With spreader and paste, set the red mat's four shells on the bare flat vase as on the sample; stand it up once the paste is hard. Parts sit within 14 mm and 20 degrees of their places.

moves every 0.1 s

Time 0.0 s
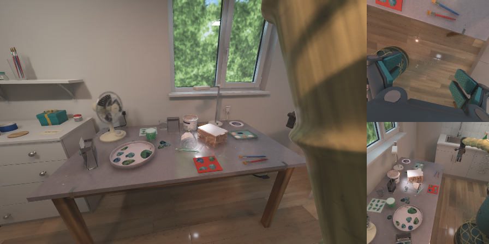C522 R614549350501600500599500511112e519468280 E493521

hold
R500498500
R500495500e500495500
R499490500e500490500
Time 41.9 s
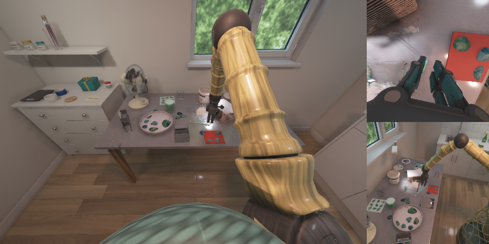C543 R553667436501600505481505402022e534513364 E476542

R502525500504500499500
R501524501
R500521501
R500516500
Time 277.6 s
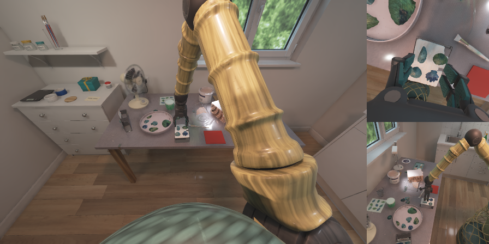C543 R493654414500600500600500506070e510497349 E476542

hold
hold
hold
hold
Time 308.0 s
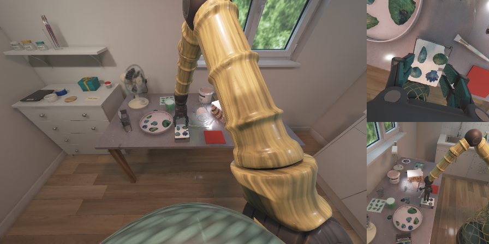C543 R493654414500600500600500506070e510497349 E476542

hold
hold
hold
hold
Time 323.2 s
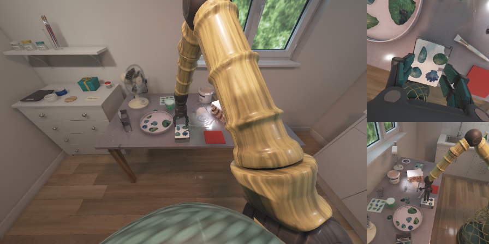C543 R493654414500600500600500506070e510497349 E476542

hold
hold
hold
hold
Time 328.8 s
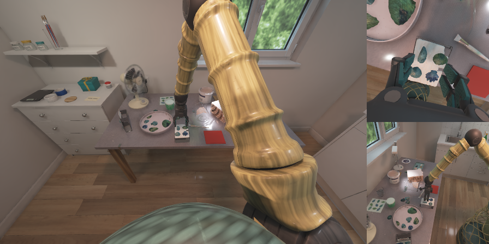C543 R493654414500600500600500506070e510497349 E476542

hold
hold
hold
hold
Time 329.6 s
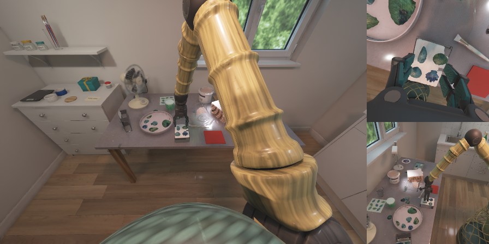C543 R493654414500600500600500506070e510497349 E476542

hold
hold
hold
hold
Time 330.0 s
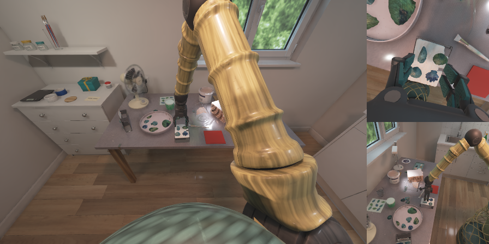C543 R493654414500600500600500506070e510497349 E476542

hold
hold
hold
hold
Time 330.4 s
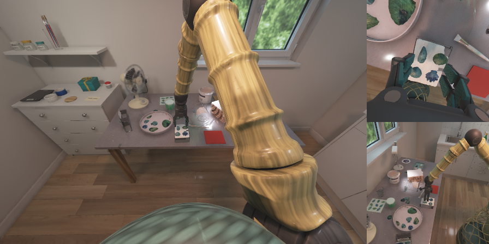C543 R493654414500600500600500506070e510497349 E476542

hold
hold
hold
hold
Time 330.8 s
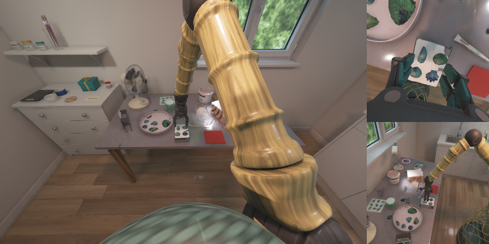C543 R493654414500600500600500506070e510497349 E476542

hold
hold
hold
hold
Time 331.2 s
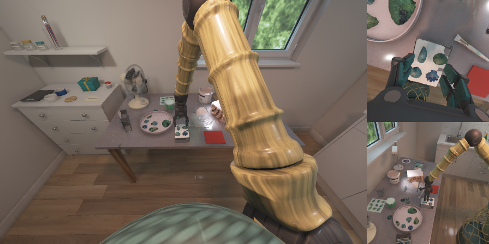C543 R493654414500600500600500506070e510497349 E476542

hold
hold
hold
hold
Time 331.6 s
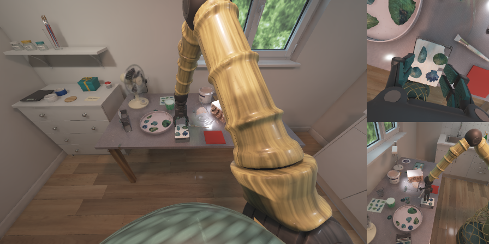C543 R493654414500600500600500506070e510497349 E476542

hold
hold
hold
hold
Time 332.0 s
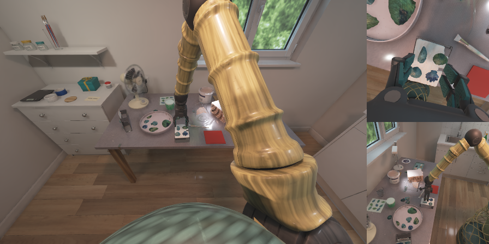C543 R493654414500600500600500506070e510497349 E476542

hold
hold
hold
hold
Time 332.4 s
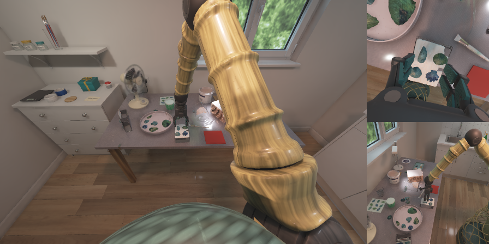C543 R493654414500600500600500506070e510497349 E476542

hold
hold
hold
hold
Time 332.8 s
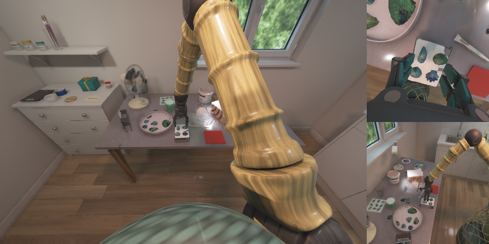C543 R493654414500600500600500506070e510497349 E476542

hold
hold
hold
hold
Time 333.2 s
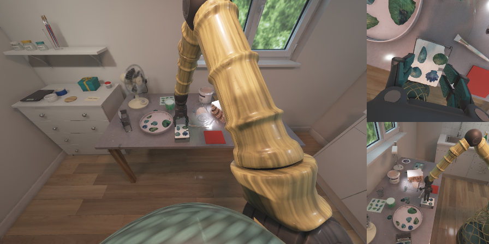C543 R493654414500600500600500506070e510497349 E476542

hold
hold
hold
hold
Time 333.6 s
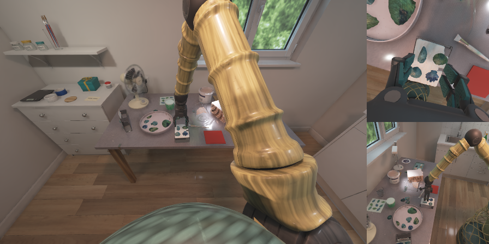C543 R493654414500600500600500506070e510497349 E476542

hold
hold
hold
hold
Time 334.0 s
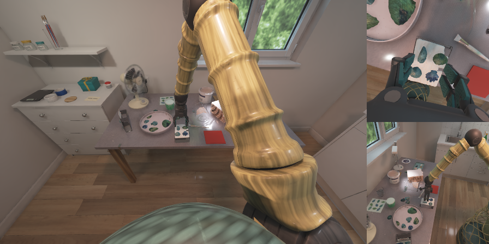C543 R493654414500600500600500506070e510497349 E476542

hold
hold
hold
hold
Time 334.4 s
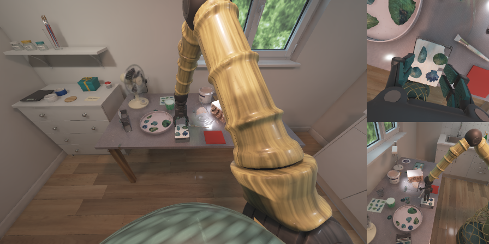C543 R493654414500600500600500506070e510497349 E476542

hold
hold
hold
hold
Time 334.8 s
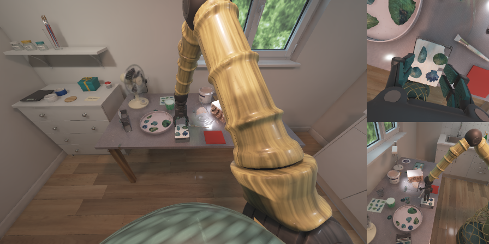C543 R493654414500600500600500506070e510497349 E476542

hold
hold
hold
hold
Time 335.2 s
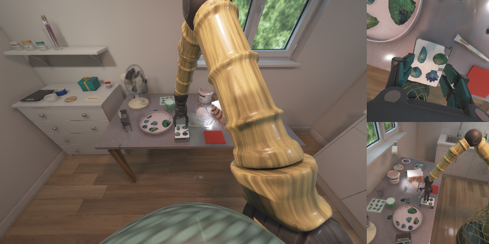C543 R493654414500600500600500506070e510497349 E476542

hold
hold
hold
hold
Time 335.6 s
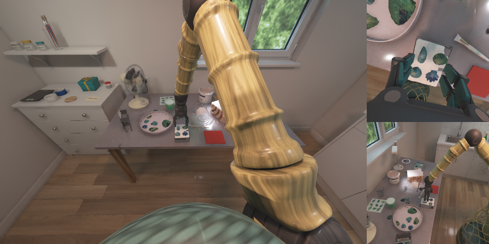C543 R493654414500600500600500506070e510497349 E476542

hold
hold
hold
hold
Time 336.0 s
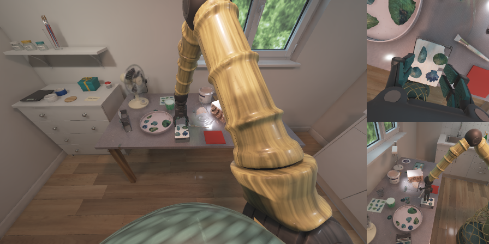C543 R493654414500600500600500506070e510497349 E476542

hold
hold
hold
hold
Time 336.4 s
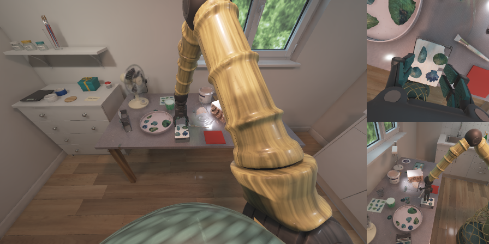C543 R493654414500600500600500506070e510497349 E476542

hold
hold
hold
hold
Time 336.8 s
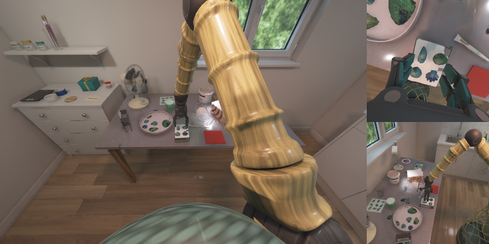C543 R493654414500600500600500506070e510497349 E476542

hold
hold
hold
hold
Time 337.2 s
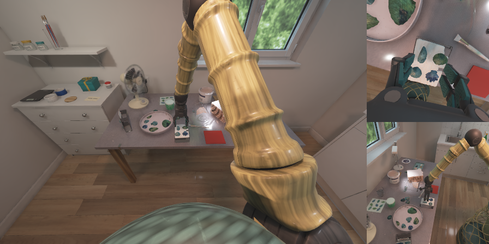C543 R493654414500600500600500506070e510497349 E476542

hold
hold
hold
hold
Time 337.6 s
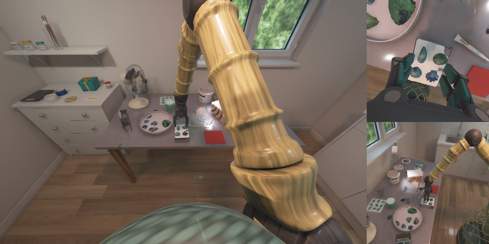C543 R493654414500600500600500506070e510497349 E476542

hold
hold
hold
hold
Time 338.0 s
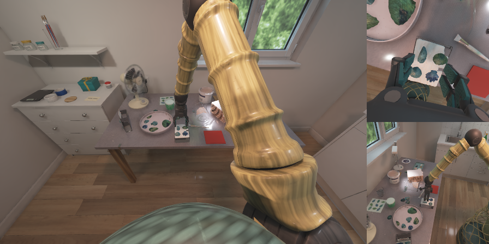C543 R493654414500600500600500506070e510497349 E476542

hold
hold
hold
hold
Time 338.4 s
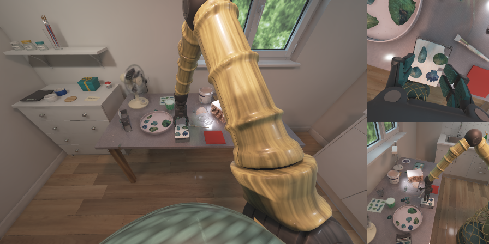C543 R493654414500600500600500506070e510497349 E476542

hold
hold
hold
hold
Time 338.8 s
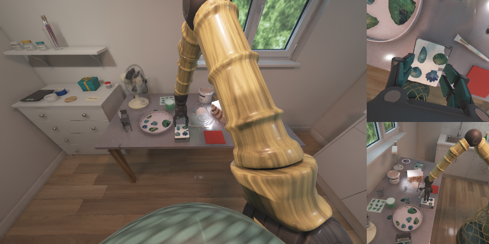C543 R493654414500600500600500506070e510497349 E476542

hold
hold
hold
hold
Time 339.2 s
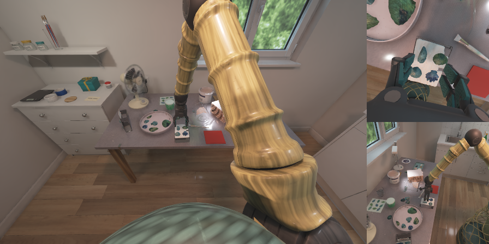C543 R493654414500600500600500506070e510497349 E476542

hold
hold
hold
hold
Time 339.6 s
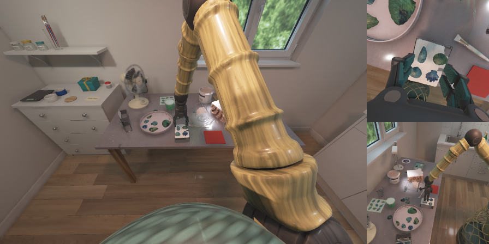C543 R493654414500600500600500506070e510497349 E476542

hold
hold
hold
hold
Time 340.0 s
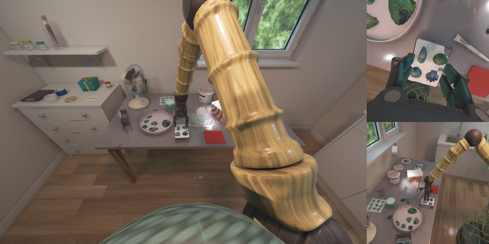C543 R493654414500600500600500506070e510497349 E476542

hold
hold
hold
hold
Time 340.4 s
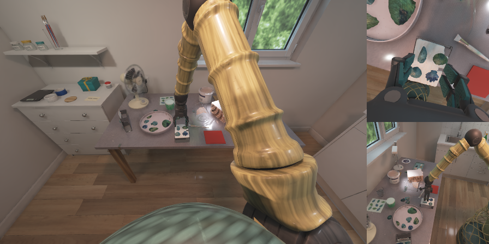C543 R493654414500600500600500506070e510497349 E476542

hold
R500499497501506501460
R501498494501513501460
R501498490502520502460
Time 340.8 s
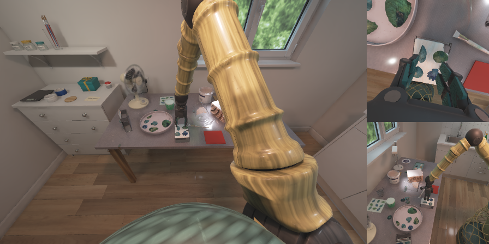C543 R493654413499600501600501497052e509496348 E476542

R501497486503526503474
R501497485503530503500
R501497484502531503500
R501497485502531504500
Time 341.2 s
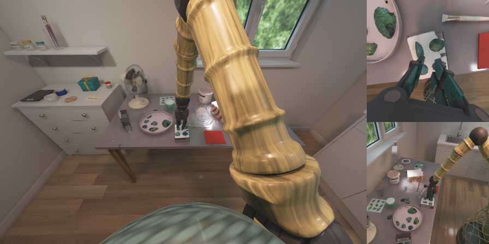C543 R494653406496600507587507451026e505492343 E476542

R501497485503531504500
R502497484503531503500
R501497484503532503500
R500496484503532504500
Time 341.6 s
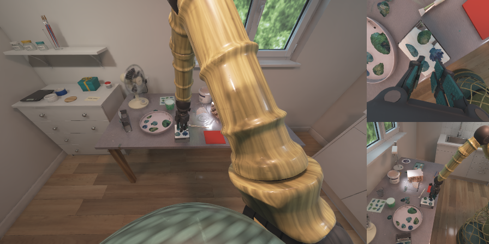C543 R494651400495599515554515417026e501488337 E476542

R501497484503531504500
R502499483505530504500
R502501481508528504500
R502504481512520504500
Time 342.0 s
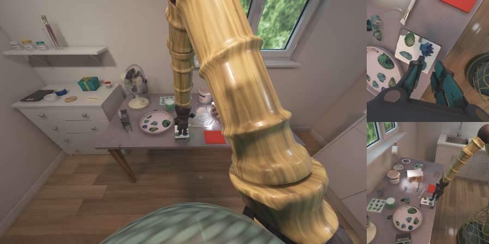C543 R495651392498596526514526405026e500485332 E476542

R503506483516511503500e556497522
R504507485518506503500e550505526
R502508484521503503500e529515526
R499509483524501502500e499523523
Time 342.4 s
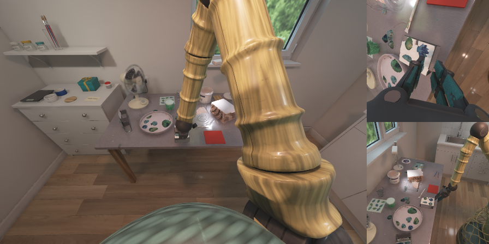C543 R496654386498587549505549413026e517487341 E476542

R499511483526500502500e464532517
R500512486527499502500e444542516
R500514490527499502500e444555521
R500517495528500502500
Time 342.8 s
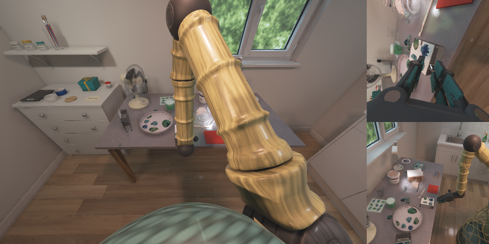C543 R496659380495558581503581442026e500503350 E476542

R500519500528500502500
R500519503528500501500
R500519504528500501500
R500518506526500501500e468578511
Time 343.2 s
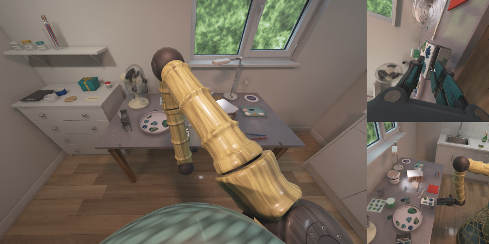C543 R496666381494527596501596473026e483536360 E476542

R500515508522500501500e478564507
R499511511516500500500
R499507511510500500500
R500503507505500500500
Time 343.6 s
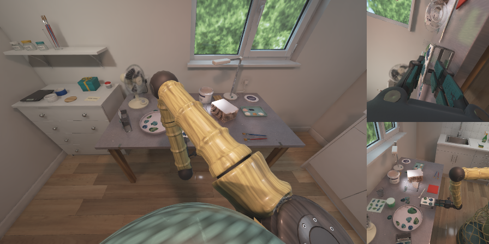C543 R495671385494504600500600496026e478556362 E476542

hold
hold
hold
hold
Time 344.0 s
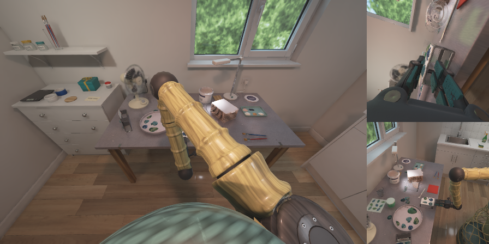C543 R495671386494502600500600498026e478556362 E476542

hold
R501500500
hold
hold
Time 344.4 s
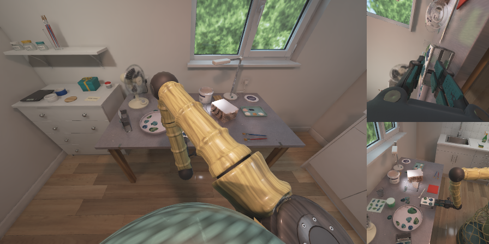C543 R496671386494502600500600498026e478557362 E476542

hold
R498501505
R497501511
R497500513501500500500
